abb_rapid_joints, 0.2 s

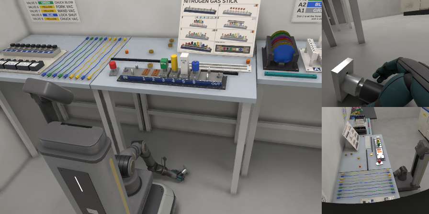R joints -6 111 -8 57 -78 55 -130, 440 -186 26, 60 -52 -61, -65 -76 0, 56, tips 13 5 104, 17 74 105, 3 73 105. Torso joints 29. Base. Camera -613 -476 1509, 74 27 -62, 27 -96 -9
MoveAbsJ [-5.9,110.9,-8.0,57.4,-78.1,54.7,-129.7], vmax, fine, tool0;
g_MoveTo 56.3;
Set_thumb [12.6,4.7,104.1];
Set_index [17.4,73.6,105.0];
Set_middle [3.3,73.5,105.1];
Set_torso [28.8];
Set_base [0.0,0.0,0.0];

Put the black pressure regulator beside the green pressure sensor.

MoveAbsJ [-5.9,110.8,-8.0,57.5,-78.2,54.6,-129.6], vmax, fine, tool0;
g_MoveTo 44.7;
Set_thumb [12.6,11.6,104.1];
Set_index [17.4,67.6,105.0];
Set_middle [3.3,68.5,105.1];
Set_base [-0.1,-0.1,0.0];
